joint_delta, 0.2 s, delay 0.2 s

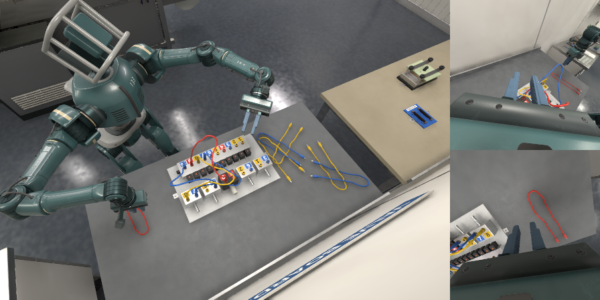R joints 116 67 -107 109 -78 93 87, 418 -329 1075, 1 1 -100, -73 -69 -1, 21. L joints 109 23 -103 40 -14 70 -69, 655 83 1262, 18 -90 -40, -98 -19 0, 23. Torso joints 428. Base. Camera 814 -380 1955, -24 44 -87, 87 50 1

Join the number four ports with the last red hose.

R372534466421495394407500 B500500500
